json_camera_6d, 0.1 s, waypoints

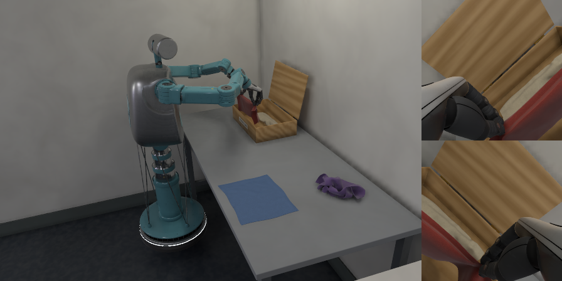R 272 -227 2091, 10 89 45, 96 -21 21, 0, tips 14 38 125, 20 51 126, 5 52 126. L 210 -318 2288, 9 89 45, -96 21 -21, 0, tips 15 -39 125, 20 -47 124, 7 -50 126. Base. Camera 963, -8 -89 -44
{"right": {"position": [0.272, -0.227, 2.091], "rotation": [-0.276, -0.406, 0.871, 0.956, -0.207, 0.206], "gripper": 0.000, "thumb": [0.014, 0.038, 0.125], "index": [0.020, 0.051, 0.126], "middle": [0.005, 0.052, 0.126]}, "left": {"position": [0.210, -0.318, 2.288], "rotation": [0.277, 0.408, -0.870, -0.956, 0.207, -0.208], "gripper": 0.000, "thumb": [0.015, -0.039, 0.125], "index": [0.020, -0.047, 0.124], "middle": [0.007, -0.050, 0.126]}, "base": [0.000, 0.000, 0.000]}

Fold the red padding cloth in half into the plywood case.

{"right": {"position": [0.275, -0.192, 2.108], "rotation": [-0.277, -0.406, 0.871, 0.957, -0.196, 0.214], "gripper": 0.000, "thumb": [0.018, 0.072, 0.110], "index": [0.019, 0.031, 0.116], "middle": [0.005, 0.040, 0.120]}, "left": {"position": [0.212, -0.284, 2.305], "rotation": [0.281, 0.406, -0.870, -0.957, 0.190, -0.220], "gripper": 0.000, "thumb": [0.019, -0.072, 0.110], "index": [0.019, -0.031, 0.116], "middle": [0.005, -0.039, 0.120]}, "base": [0.000, 0.000, 0.000]}
